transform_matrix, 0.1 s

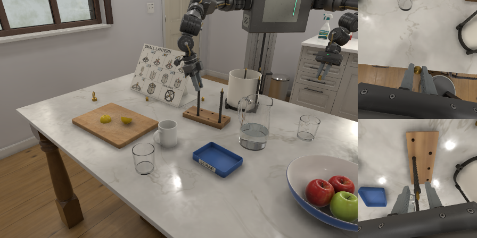R 609 -544 178, 16 31 -94, -88 47 0, 34. L 526 92 185, 30 -38 -88, -78 -62 0, 16. Base. Camera 1717 -704 622, -87 5 -48, 6 100 0
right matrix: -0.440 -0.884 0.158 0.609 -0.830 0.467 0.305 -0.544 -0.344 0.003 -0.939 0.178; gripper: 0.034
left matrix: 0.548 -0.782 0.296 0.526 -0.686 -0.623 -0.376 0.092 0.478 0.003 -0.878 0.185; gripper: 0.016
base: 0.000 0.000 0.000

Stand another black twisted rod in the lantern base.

right matrix: -0.440 -0.884 0.158 0.609 -0.830 0.468 0.305 -0.544 -0.343 0.003 -0.939 0.177; gripper: 0.000
left matrix: 0.548 -0.782 0.296 0.527 -0.686 -0.623 -0.376 0.092 0.478 0.003 -0.878 0.185; gripper: 0.000
